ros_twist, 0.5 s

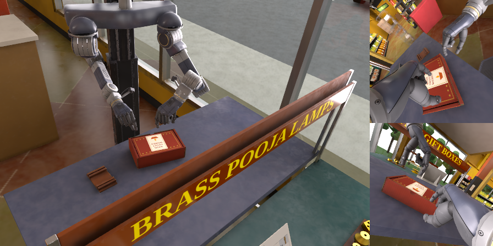R 346 -61 76, 54 24 -81, 82 5 57, 23, tips 15 20 125, 15 74 125, 7 43 75, -10 40 66, -22 39 59. L 437 66 141, 0 0 -100, -15 99 0, 43, tips 15 -7 125, 15 -87 126, 6 -44 74, -10 -41 66, -21 -39 60. Base. Camera 1448 -331 963, -72 35 -60, 39 92 7

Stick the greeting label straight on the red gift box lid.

right_twist: {linear: {x: -0.007, y: -0.041, z: 0.030}, angular: {x: -0.06, y: 0.06, z: 0.02}}
right_gripper: {position: 0.024}
right_thumb: {thumb_x: 0.000, thumb_y: 0.000, thumb_z: 0.000}
right_index: {index_x: 0.000, index_y: 0.000, index_z: 0.000}
right_middle: {middle_x: 0.000, middle_y: 0.000, middle_z: 0.000}
right_ring: {ring_x: 0.000, ring_y: 0.000, ring_z: 0.000}
right_little: {little_x: 0.000, little_y: 0.000, little_z: 0.000}
left_twist: {linear: {x: 0.012, y: 0.049, z: 0.042}, angular: {x: 0.00, y: 0.00, z: 0.00}}
left_gripper: {position: 0.047}
left_thumb: {thumb_x: 0.000, thumb_y: 0.002, thumb_z: 0.000}
left_index: {index_x: 0.000, index_y: 0.000, index_z: 0.000}
left_middle: {middle_x: 0.000, middle_y: 0.000, middle_z: 0.000}
left_ring: {ring_x: 0.000, ring_y: 0.000, ring_z: 0.000}
left_little: {little_x: 0.000, little_y: 0.000, little_z: 0.000}
cmd_vel: {linear: {x: 0.000, y: 0.000}, angular: {z: 0.000}}
